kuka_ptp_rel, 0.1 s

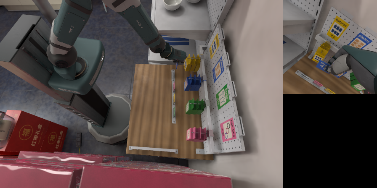R joints -22 34 120 -14 17, 550 226 266, 0 19 -98, 99 15 3, 0, tips 15 39 124, 17 52 125, 6 45 65. Torso joints 766. Base. Camera 512 -317 981, -16 38 -91, 97 22 -7

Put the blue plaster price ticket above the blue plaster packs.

PTP_REL {A1 0.80, A2 -3.59, A3 -0.34, A4 4.05, A5 -0.77}
